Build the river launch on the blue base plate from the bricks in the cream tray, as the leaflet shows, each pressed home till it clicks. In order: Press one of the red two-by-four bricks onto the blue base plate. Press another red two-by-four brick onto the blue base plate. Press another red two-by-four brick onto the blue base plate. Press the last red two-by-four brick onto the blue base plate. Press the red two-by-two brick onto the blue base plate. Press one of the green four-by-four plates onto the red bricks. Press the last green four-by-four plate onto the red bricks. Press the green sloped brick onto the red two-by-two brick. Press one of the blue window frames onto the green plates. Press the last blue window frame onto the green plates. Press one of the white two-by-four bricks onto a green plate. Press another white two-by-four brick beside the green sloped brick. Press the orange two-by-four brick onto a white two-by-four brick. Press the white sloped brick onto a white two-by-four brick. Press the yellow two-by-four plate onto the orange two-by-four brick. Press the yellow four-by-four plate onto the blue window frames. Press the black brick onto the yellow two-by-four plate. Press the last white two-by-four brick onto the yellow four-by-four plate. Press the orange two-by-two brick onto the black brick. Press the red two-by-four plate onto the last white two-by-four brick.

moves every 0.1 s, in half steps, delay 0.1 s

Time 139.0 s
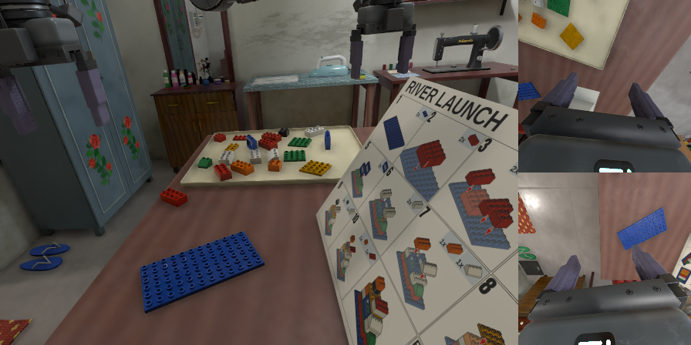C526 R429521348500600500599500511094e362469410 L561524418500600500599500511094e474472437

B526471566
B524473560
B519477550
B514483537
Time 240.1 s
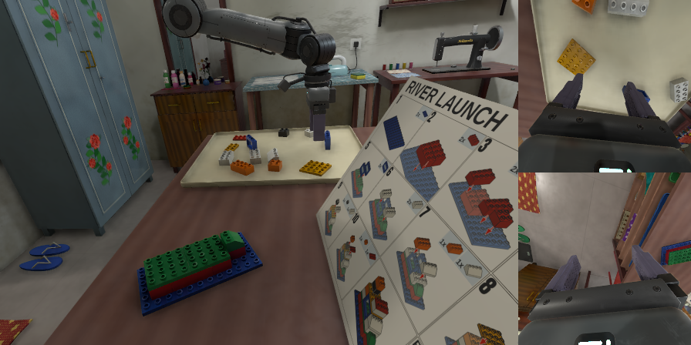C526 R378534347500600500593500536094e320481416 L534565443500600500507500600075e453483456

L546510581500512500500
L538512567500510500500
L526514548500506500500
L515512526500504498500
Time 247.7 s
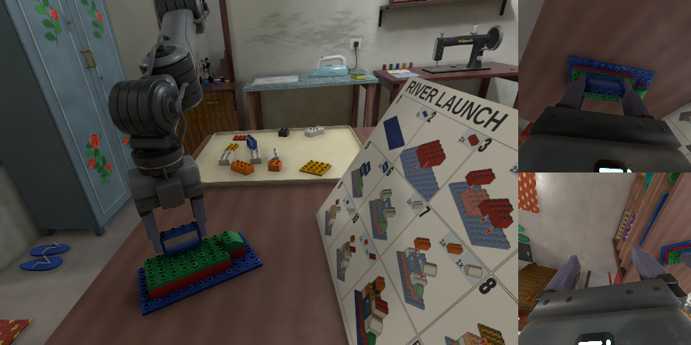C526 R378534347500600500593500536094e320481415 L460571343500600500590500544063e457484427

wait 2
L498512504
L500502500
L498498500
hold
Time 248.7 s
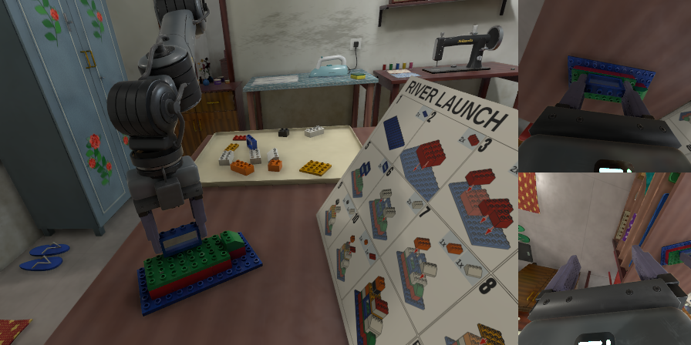C526 R378534347500600500593500536094e320481416 L460571343500600500590500544063e457484427

L498516504
L495518505
L495514505
hold
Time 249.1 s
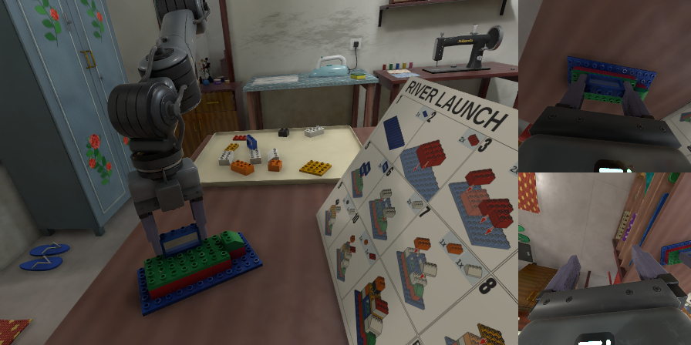C526 R378534347500600500593500536094e320481416 L460572343500600500590500544063e458484427

hold
L498508504
L500502502502500502510
L500502500502500502509
L500502500500500500500
hold
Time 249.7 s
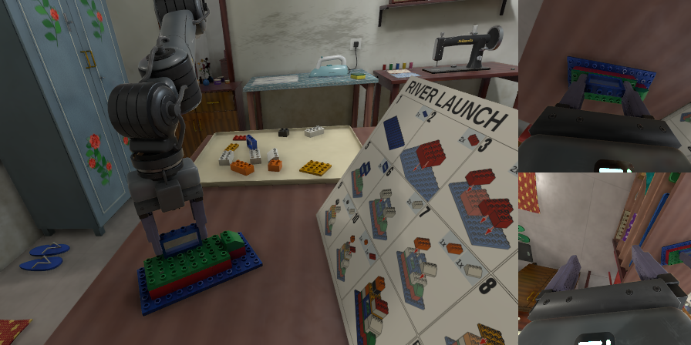C526 R378534347500600500593500536094e320481416 L460572343500600500590500544068e457484427

L500498500
L500488500
L500476500
L500454502500502500500
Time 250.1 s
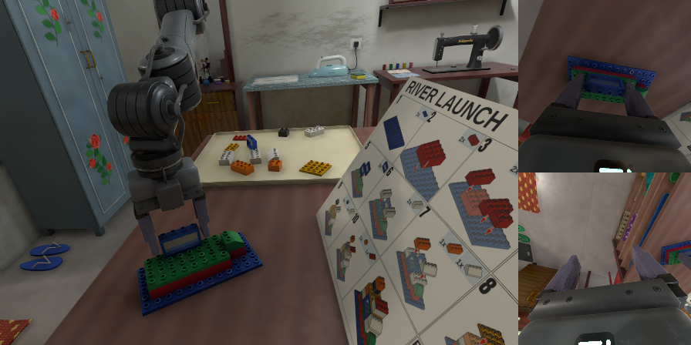C526 R378534347500600500593500536094e320481416 L460571343500600500590500544072e457484427

L501432508500504500500
L504424529500510500500
L508432551500520500504
L515454574502528500500
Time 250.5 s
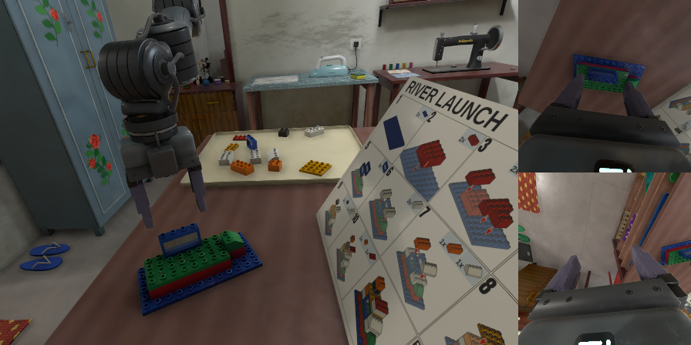C526 R378534346500600500593500536094e320481416 L461557346500600499592500540072e453485434

L519478591502534500500
L520498597500536500500
L520510599500538500500
L520514599502538500500e493486570
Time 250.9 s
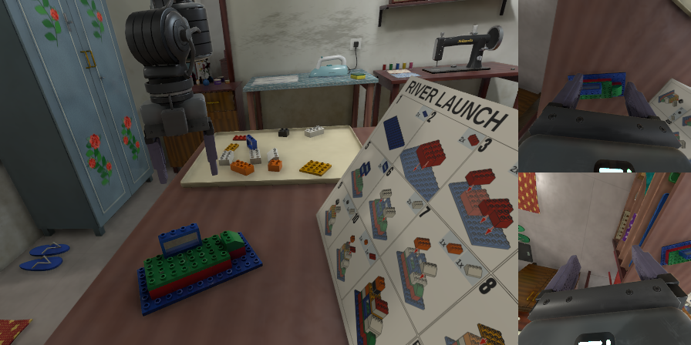C526 R378534347500600500593500536094e320481416 L464551364500600499599500517076e447484450

L518514599502538500500e503482569
L520516597500536500500e513478574
L520516597500536500500e524472578
L520516597500538500500e540464580
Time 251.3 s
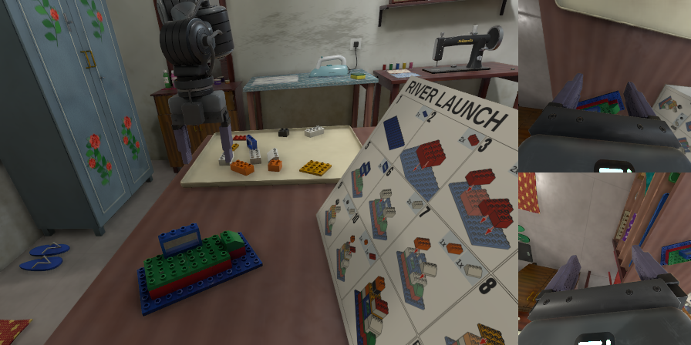C526 R378534347500600500593500536094e320481416 L469554386500600500599500488076e448480467

L520516597500538500500e556452584
L520516597502536500500e566442583
L518514597500536500500
L518514597500536502500
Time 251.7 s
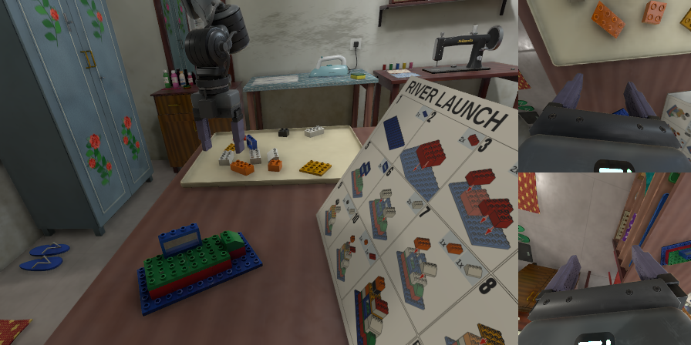C526 R378534347500600500593500536094e320481416 L473557408500600500592500460076e460470485

L520516599500536502500
L518516597500536500500
L518514597500538500500
L520514597500538500500
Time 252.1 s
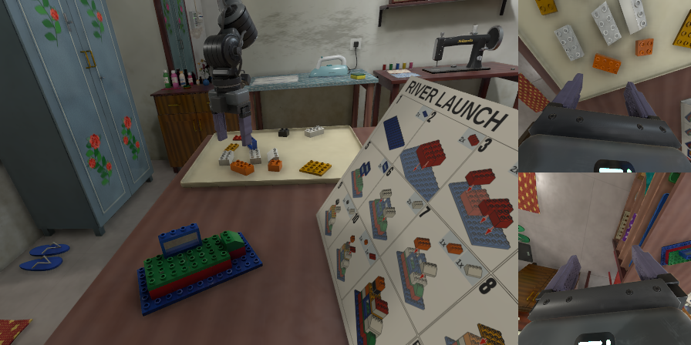C526 R378534347500600500593500536094e320481416 L477561429500600500577500436076e474453499

L522514598500536500500e530436530
L518516597500536500500
L518518595500536500500
L517518585500532500500
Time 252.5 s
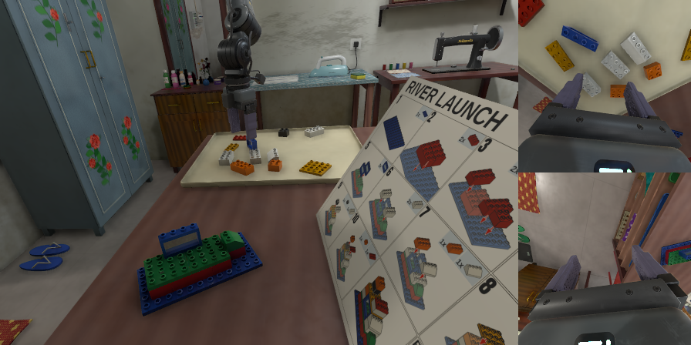C526 R378534347500600500593500536094e320481416 L482564451500600500556500417076e482439506

L515516572500528500500
L508516549500518500500
L505516527500510500500
L501512508
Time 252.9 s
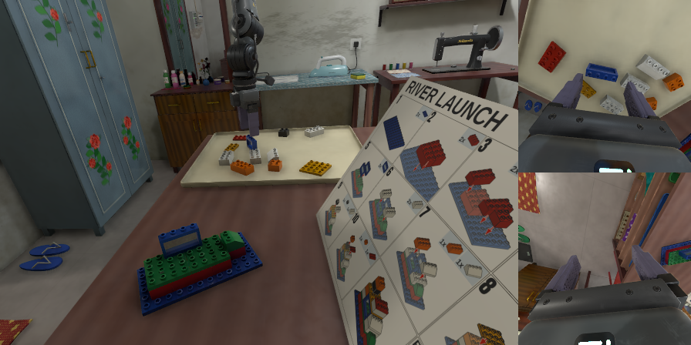C526 R378534347500600500593500536094e320481416 L485568467500600500538500407076e486432507

L500506502
hold
hold
hold
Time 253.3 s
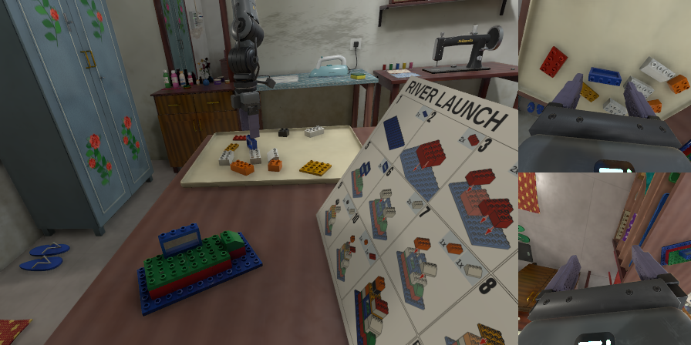C526 R378534347500600500593500536094e320481416 L485570468500600500536500407076e485433507

L500516498
L500532500500502500500
L500538498
L500536500
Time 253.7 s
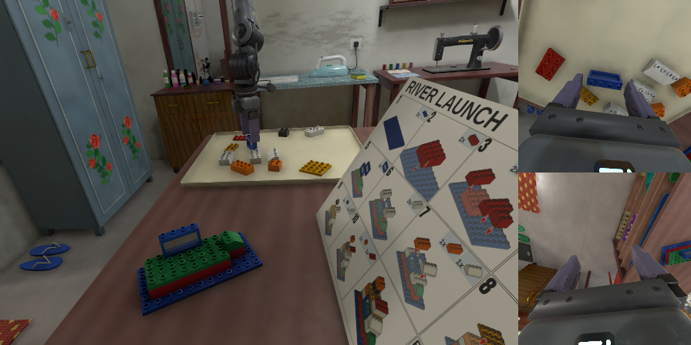C526 R378534347500600500593500536094e320481416 L485574468499600500535500406076e484436506

L500524500
L498512500
hold
hold
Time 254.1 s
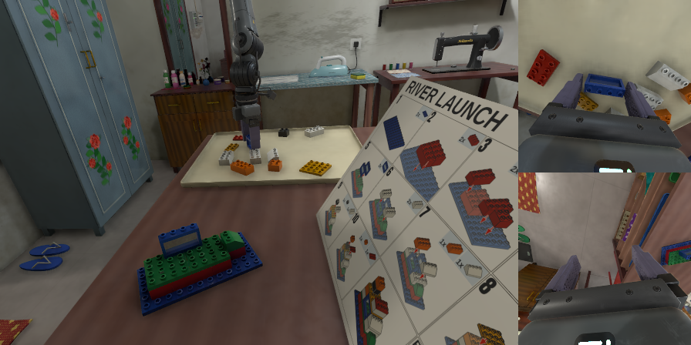C526 R378534347500600500593500536094e320481415 L485579468500600500535500406076e483441504

L500498502500500500476
hold
L502500500
hold
hold
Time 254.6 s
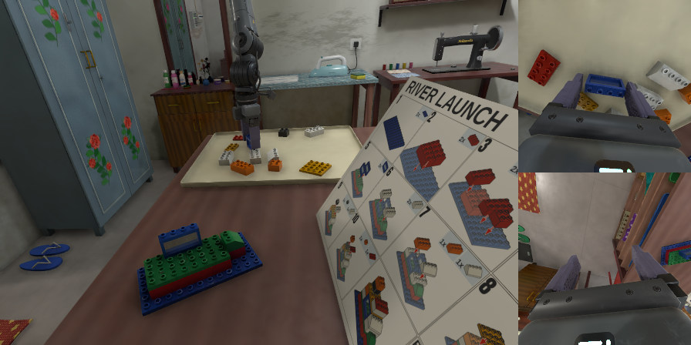C526 R378534347500600500593500536094e320481416 L485579468500600500535500406075e483441504

hold
hold
hold
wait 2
L498490500
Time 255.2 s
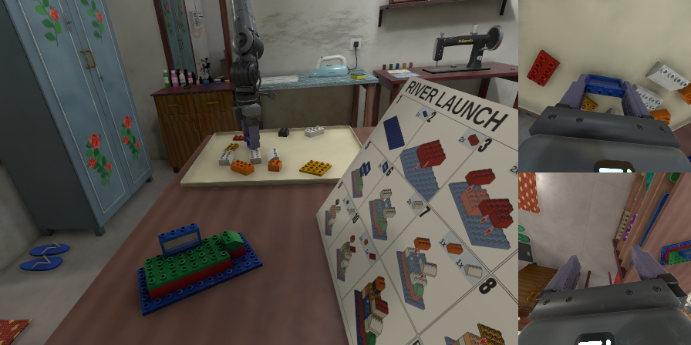C526 R378534347500600500593500536094e320481416 L485579468500600500535500406063e483441504

L498478498
L500462486500494498500
L498450469500488500500
L491454442500480500500
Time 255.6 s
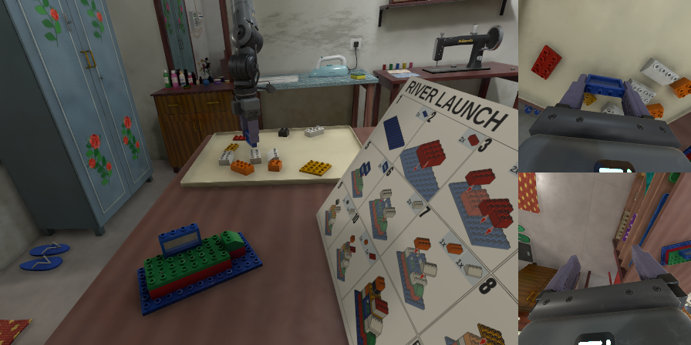C526 R378534347500600500593500536094e320481416 L485572466500600500538500408063e484437505

L488464418500472500500
L484476401500466500500
L485484397500464500500e468558480
L485488397500464500500
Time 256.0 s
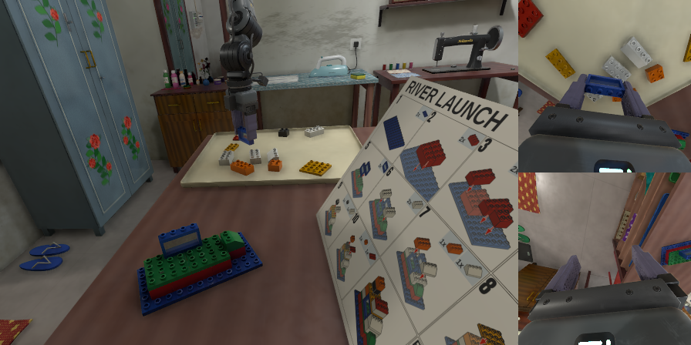C526 R378534347500600500593500536094e320481416 L482565447500600500558500418063e483440505

L485490397500464500500
L487492398500464500500
L487492398500464500500
L485490399500466500500
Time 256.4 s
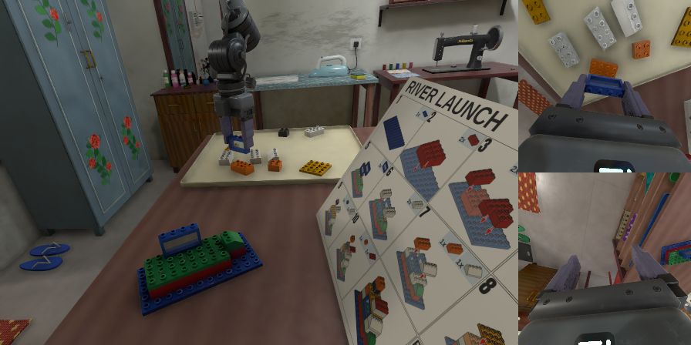C526 R378534347500600500593500536094e320481415 L479563422500600500580500440063e472459494

L485490399500466500500
L485490397500464500500
L485492397500464500500
L487490398500464500500
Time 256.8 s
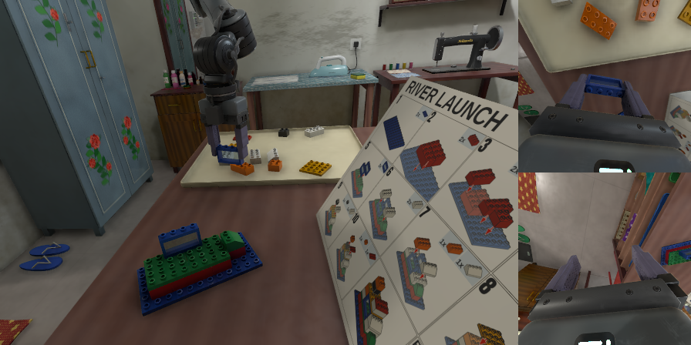C526 R378534347500600500593500536094e320481415 L476561402500600500592500461063e464471482

L487490399500464500500
L485490399500464500500
L485490399500464500500
L487490399500466500500
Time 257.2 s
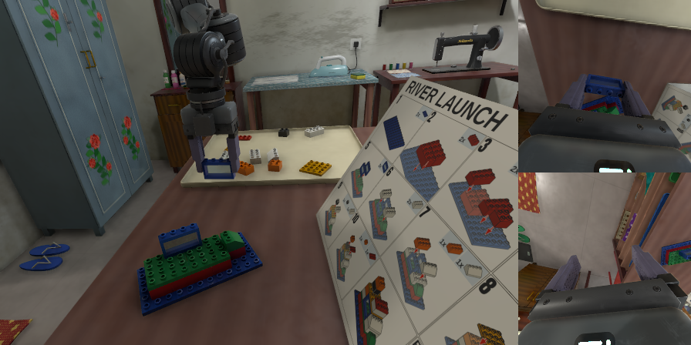C526 R378534347500600500593500536094e320481415 L472558380500600500599500488063e454481462

L487490399500466500500
L487490399498464498500
L487490399498464498500
L487492399500464500500
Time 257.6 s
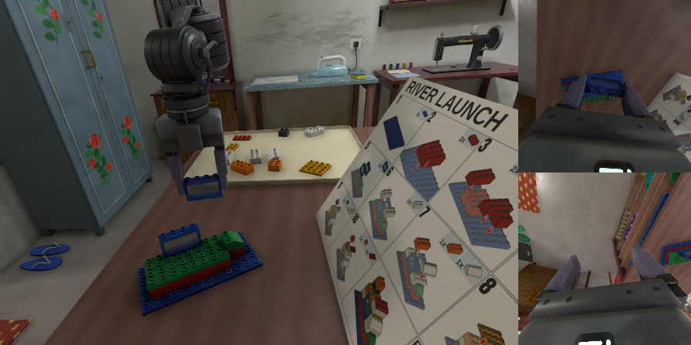C526 R378534347500600500593500536094e320481415 L469556357500600500599500515063e453485444

L486496401500466500500
L487502412498470500500
L491510430498474500500
L493514457500484500500
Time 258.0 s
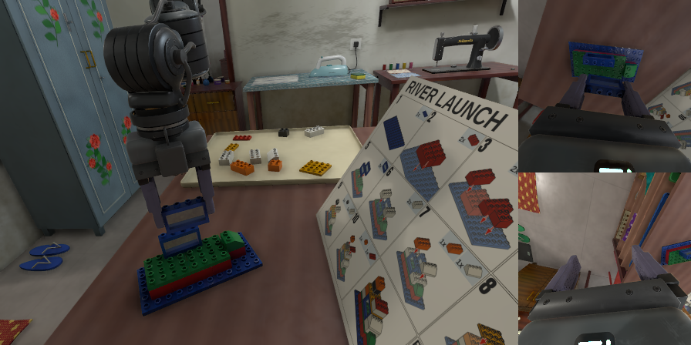C526 R378534346500600500593500536094e320481415 L466556337500600500592500539063e455484426

L497516477500492500500
L499514492
L500510500
hold
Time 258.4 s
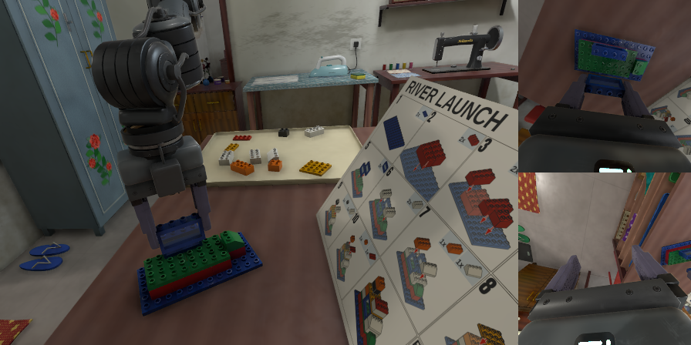C526 R378534347500600500593500536094e320481415 L465559332500600500590500544063e457483419

L500502500
L500502500
hold
hold
L500520500
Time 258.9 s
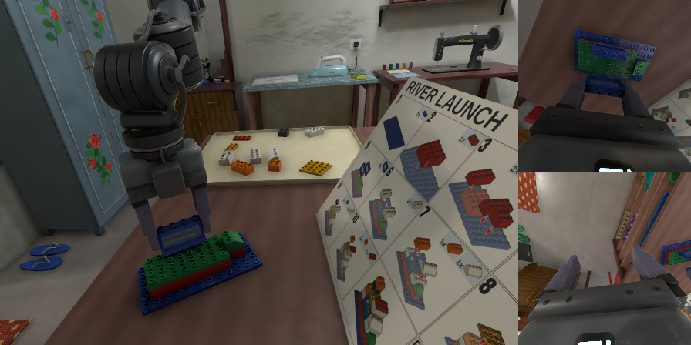C526 R378534347500600500593500536094e320481415 L465560333500600500590500544063e457483419

L500540500
L500546500
L500542500
L500528500
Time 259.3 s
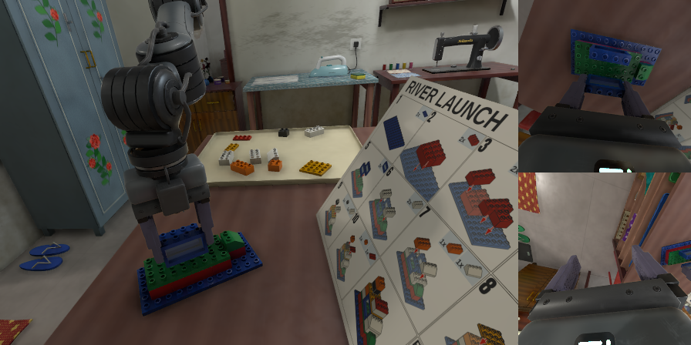C526 R378534347500600500593500536094e320481415 L465567333500600501590500544063e458482417

L500514500
L500510502
L498512504
L498516504
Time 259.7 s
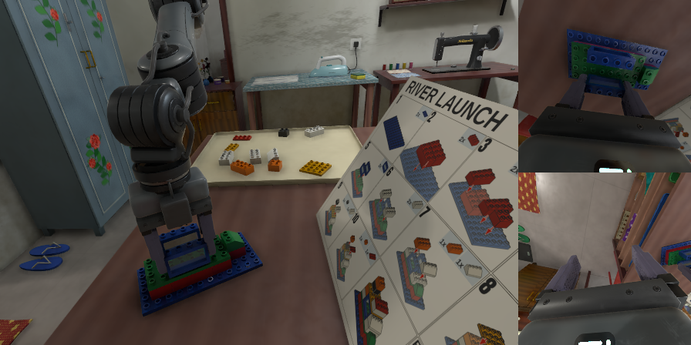C526 R378534347500600500593500536094e320481415 L465571333500600500590500544063e459481415

L497520506
L497516506
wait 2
L498508502
L500502500500500500510
